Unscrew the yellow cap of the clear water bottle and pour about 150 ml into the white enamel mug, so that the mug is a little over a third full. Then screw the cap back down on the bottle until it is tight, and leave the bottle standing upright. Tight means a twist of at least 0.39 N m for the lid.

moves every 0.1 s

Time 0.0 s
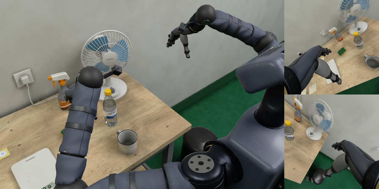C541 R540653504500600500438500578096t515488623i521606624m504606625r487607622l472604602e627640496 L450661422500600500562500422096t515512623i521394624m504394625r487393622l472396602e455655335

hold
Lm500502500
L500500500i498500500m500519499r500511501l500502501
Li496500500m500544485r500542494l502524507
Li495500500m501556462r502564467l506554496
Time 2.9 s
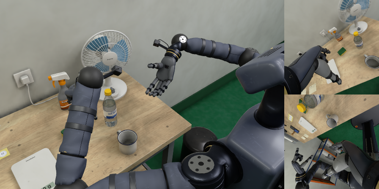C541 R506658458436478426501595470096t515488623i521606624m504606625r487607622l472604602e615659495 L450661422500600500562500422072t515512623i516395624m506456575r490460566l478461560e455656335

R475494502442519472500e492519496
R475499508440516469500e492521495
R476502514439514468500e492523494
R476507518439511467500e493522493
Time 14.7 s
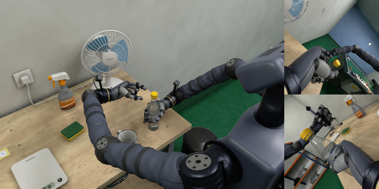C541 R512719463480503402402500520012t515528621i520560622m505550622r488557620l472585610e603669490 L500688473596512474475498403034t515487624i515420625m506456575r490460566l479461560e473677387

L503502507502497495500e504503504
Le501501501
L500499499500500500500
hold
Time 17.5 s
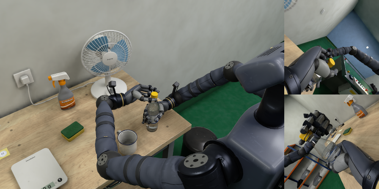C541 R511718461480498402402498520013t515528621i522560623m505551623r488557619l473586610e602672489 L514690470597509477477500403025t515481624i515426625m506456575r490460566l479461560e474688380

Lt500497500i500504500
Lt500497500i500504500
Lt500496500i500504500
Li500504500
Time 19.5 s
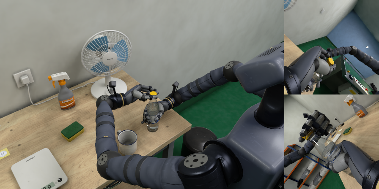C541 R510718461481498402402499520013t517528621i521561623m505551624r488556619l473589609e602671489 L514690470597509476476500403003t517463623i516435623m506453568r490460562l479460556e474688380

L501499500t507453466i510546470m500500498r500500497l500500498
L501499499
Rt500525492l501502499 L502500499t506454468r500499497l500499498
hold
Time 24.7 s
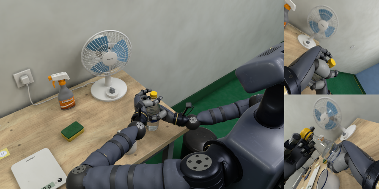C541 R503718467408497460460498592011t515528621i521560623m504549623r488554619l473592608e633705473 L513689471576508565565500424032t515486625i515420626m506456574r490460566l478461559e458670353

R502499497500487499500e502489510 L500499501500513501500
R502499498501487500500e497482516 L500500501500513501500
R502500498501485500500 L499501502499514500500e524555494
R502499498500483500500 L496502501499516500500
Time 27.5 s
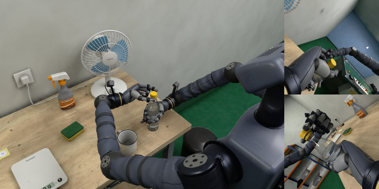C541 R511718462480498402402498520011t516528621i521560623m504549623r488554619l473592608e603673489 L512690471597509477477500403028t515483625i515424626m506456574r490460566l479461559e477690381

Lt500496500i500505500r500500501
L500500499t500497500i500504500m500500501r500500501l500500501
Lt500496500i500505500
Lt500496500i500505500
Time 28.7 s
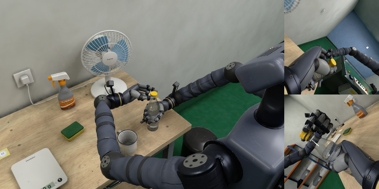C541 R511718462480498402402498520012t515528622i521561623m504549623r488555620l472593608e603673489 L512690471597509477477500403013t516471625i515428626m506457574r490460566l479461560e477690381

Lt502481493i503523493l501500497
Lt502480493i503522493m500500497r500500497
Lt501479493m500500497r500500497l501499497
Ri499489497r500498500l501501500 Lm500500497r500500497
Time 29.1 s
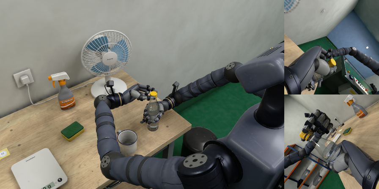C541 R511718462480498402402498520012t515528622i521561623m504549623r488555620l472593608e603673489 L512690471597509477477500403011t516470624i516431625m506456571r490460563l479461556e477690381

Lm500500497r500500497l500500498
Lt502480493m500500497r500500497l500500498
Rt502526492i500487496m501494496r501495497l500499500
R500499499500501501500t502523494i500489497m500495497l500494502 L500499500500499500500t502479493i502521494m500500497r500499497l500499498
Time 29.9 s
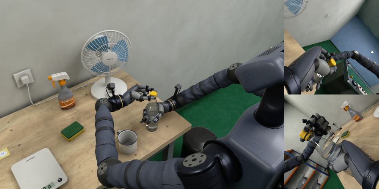C541 R508718462467495406406497533014t515527622i521562624m504549622r488554619l472588609e608675490 L512690471599509490490500400011t516470624i515431625m506456564r490459557l478459552e474693373

R495499502500529501500t501513498r500499500e540521498 L500499495500473500500
R495499503501532500500t500512498r500499500l500497501e544533490 L501499495500468500500
R497499503501530500500m500498499r500499500e541541482 L501499495500470500500t502478492r499499499
R498499502501526500500t500512498 L501499496500474500500
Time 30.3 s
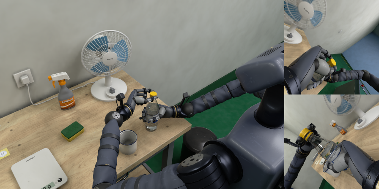C541 R505718464431495428428496570016t515526623i521563624m504551624r488555620l472588609e625688486 L512690471594509532532499405012t516470624i516431625m506455563r490458556l478458551e470696353

R498499503501524500500i500494499l500502499 L503498498501478500500
R499499503501518500500t501512498 L506496498502484499500
R500499502501513500500m500499499 L502497498501488499500e476447505
R499499501501510500500l500497501 L497499499500490500500e483455508
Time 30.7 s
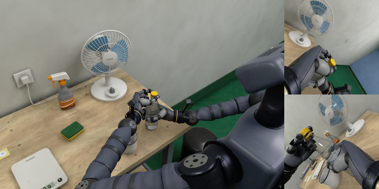C541 R503717466414495449449496586017t515525623i522563624m504551623r488555620l472590608e633704474 L513689470584508554554500416011t515470624i515431625m506455563r490458556l478458551e460678349

R499501501500510500500e501513488 L497501499499490500500
R499500501500510500500 L499500499500490500500
R500500501500510500500t500512498m500499500l501501500 L500500499500491500500
R500499501501509500500 L501500499500491500500
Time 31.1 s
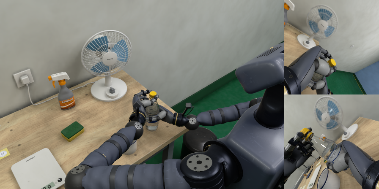C541 R503718467408495462462496592017t515525623i521563624m504551623r488555620l472587609e633709469 L512689470575508566566500425012t515470624i516432625m506455563r490458556l478458551e457668353

R499498502501514501500l501502499 L502499499500486500500
R499498504501524501500 L503499499500477500500
R500499505500530500500 L504500498500471500500
R500500504500528499500 L504500497500472501500
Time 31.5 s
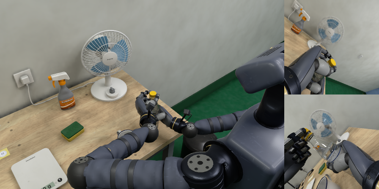C541 R502718471400495492492496600017t515525623i521563624m504551624r488555620l473589609e629716461 L512689471551508585586500448012t515470624i516432625m506455563r490458556l478458551e459668360

R500499503500523500500 L503500498500477500500
R500499503500518500500 L503500499500483500500
R501499502500512500500 L502499500500489500500
Rt502512498i500494499r500499500l499499500 L501496500
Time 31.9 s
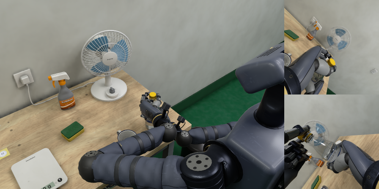C541 R502718473402495519519496598017t512524623i522562624m504551624r488556620l473590608e621722451 L512689470528509596596500472007t516467623i516435624m506455563r490458556l478458551e463674370

Rt505513498i500496499 L500493499
Rt504519496i499491498m501494499r500500501l500496501 L500489498i502515495r500499500
R500499501 L499486499e498491501
Rr500499500l500496501 L500485500e497489502
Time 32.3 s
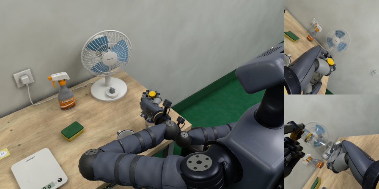C541 R502718473402495520520496598016t515525622i521561624m504550624r488557621l473587609e621722451 L512685470527509596596500473002t517464622i517439623m506455562r490457556l478458551e463672371

L500486500t500484494
L500489500
L501493499
L501496499
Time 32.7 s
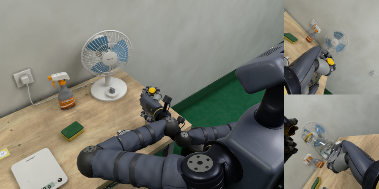C541 R502718473402495520520496598015t515525622i521561624m504550624r488556621l472585609e621722451 L512681470527509596596500473002t517464622i517439624m506455562r490457556l478458551e462670371

hold
hold
L500500500
R501499499499500499500 L496499500500501500500
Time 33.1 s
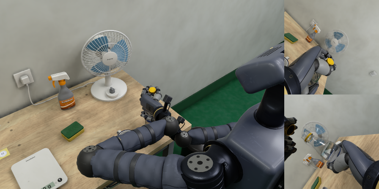C541 R502718473402495520520496598015t515525622i521561624m504550624r488556621l472585609e621722451 L512680470527509596596500473002t517464622i517439624m506455562r490457556l478458551e462670371

R501499496498499498500 L488498500500504500500
R500499494499499496500e501497503 L477495501500509500500
R498499495504499492500 L466494501500513500500
R497499496509499488500 L460493501500515500500
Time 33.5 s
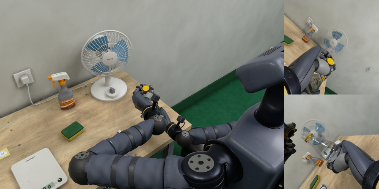C541 R502718471402501519519494598015t515525622i521561624m504550624r488556621l472585609e621721452 L504679471538509592593500462002t517464622i517439624m506455562r490457556l478458551e458664360

R497500496513498485500 L458492501500516500500
R497500496514497483500 L460492501500515500500
R497501496514497482500 L466494501500513500500
R497502496514498483500 L473495501500511500500
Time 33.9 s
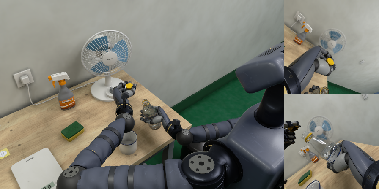C541 R501720470404520517511471595015t515525622i521561624m504550624r488556621l472585609e621719456 L488676471557509582582500443002t517464622i517439624m506455562r490457556l478458551e455660345

R498502497515498483500e497493512 L480496500500508500500
R498504497515498483500 L488498500500505500500
R498504498515498483500 L495499500
R499506498514498483500
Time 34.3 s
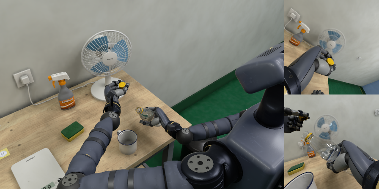C541 R500722469410539521499449586015t515525622i521561624m504550624r488556621l472585609e620717460 L482675471563509577577500436002t517464622i517439624m506455562r490457556l478458551e456661342

R500506498513499485500
R500506498511500487500
R500506499509500490500
R500506499507500492500e496496505
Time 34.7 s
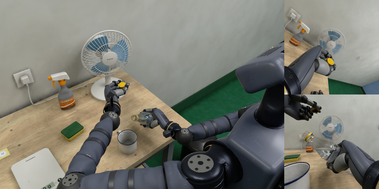C541 R500726468419551528487437576015t515525622i521561624m504550624r488556621l472585609e618715462 L482675471563509577577500436002t517464622i517439624m506455562r490457556l478458551e456661342

R500504500505500493500
R501502500504500495500
hold
hold
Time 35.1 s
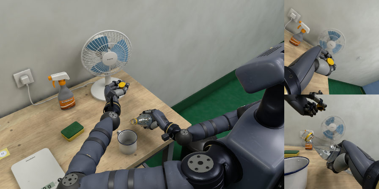C541 R500728469422554532483433573015t515525622i521561624m504550624r488556621l472585609e617714463 L482675471563509577577500436002t517464622i517439624m506455562r490457556l478458551e456661342

hold
hold
hold
hold
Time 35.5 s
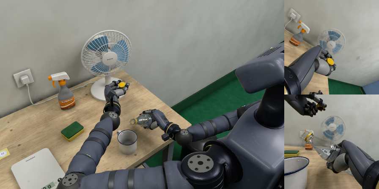C541 R500728469422554532483433573015t515525622i521561624m504550624r488556621l472585609e617714463 L482675471563509577577500436002t517464622i517439624m506455562r490457556l478458551e456661342

hold
hold
R500500500503499497500
R500503501506499494500
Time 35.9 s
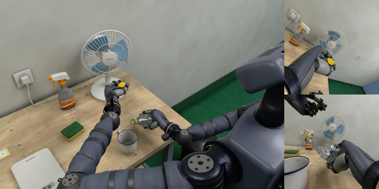C541 R500728469423555532482432571015t515525622i521561624m504550624r488556621l472585609e617714463 L482675471563509577577500436002t517464622i517439624m506455562r490457556l478458551e456661342

R500506501508500492500
R500507500508500491500
R499504500508500490500
R499501501508500490500
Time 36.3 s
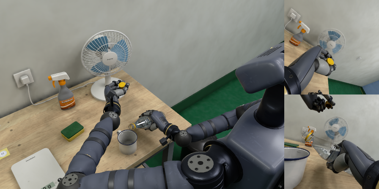C541 R500731469430560539473427563015t515525622i521561624m504550624r488556621l472585609e616713464 L482675471563509577577500437002t517464622i517439624m506455562r490457556l478458551e456661342

R501497501508500491500
R502494501508500491500
R502493501507500492500
R502493501506500494500
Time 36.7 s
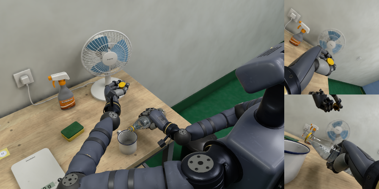C541 R500730470437563546464424554015t515525622i521561624m504550624r488556621l472585609e615712465 L482675471563509577577500437002t517464622i517439624m506455562r490457556l478458551e456661342

R502495501504500495500
R501496500503500496500
hold
hold
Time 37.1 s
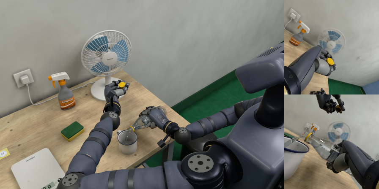C541 R501728471440564549460424551015t515525622i521561624m504550624r488556621l472585609e614711466 L482675471563509577577500437002t517464622i517439624m506455562r490457556l478458551e456661342

hold
hold
hold
hold
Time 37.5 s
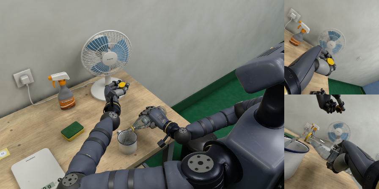C541 R501728471440564549460424551015t515525622i521561624m504550624r488556621l472585609e614711466 L482675471563509577577500437002t517464622i517439624m506455562r490457556l478458551e456661342

hold
hold
hold
hold
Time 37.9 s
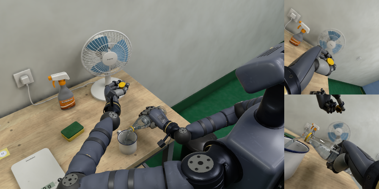C541 R501728471440564549460424551015t515525622i521561624m504550624r488556621l472585609e614711466 L482675471563509577577500437002t517464622i517439624m506455562r490457556l478458551e456661342

hold
hold
hold
hold
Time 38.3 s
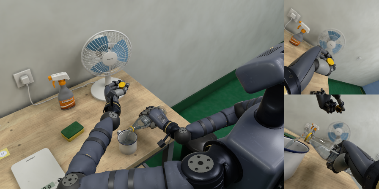C541 R501728471440564549460424551015t515525622i521561624m504550624r488556621l472585609e614711466 L482675471563509577577500437002t517464622i517439624m506455562r490457556l478458551e456661342

hold
hold
hold
hold
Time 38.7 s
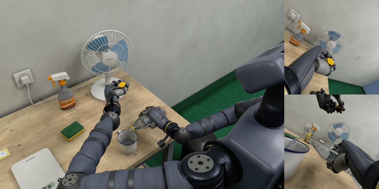C541 R501728471440564549460424551015t515525622i521561624m504550624r488556621l472585609e614711466 L482675471563509577577500437002t517464622i517439624m506455562r490457556l478458551e456661342

hold
hold
hold
hold
